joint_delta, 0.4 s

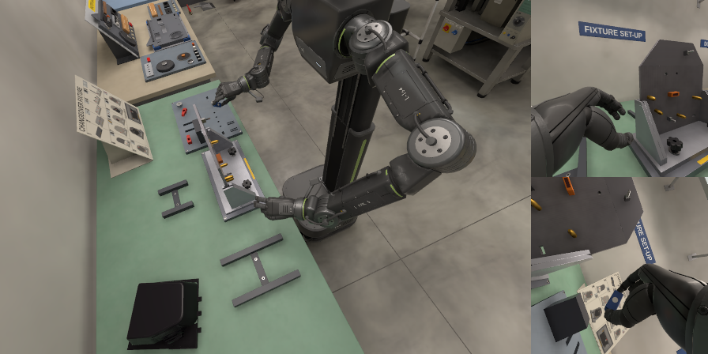R joints 1 47 -48 132 -49 -61 52, 447 -175 1060, 72 -29 -63, 69 39 61, 20, tips 15 17 104, 12 61 105, 5 38 53, -9 36 47, -18 35 42. L joints 65 83 -114 101 54 36 54, 446 313 1035, 30 -73 -62, -89 2 -46, 30, tips 12 -18 104, 20 -61 106, 5 -61 106, -8 -34 56, -18 -33 50. Torso joints 889. Base. Camera 522 691 1701, -14 -56 -82, -92 38 -11

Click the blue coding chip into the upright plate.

R556497437500535549360485t500510498i501489498m500500500r500500500l501499501 L500500500500500500500501t500500499r500500499l500500500 B500500500
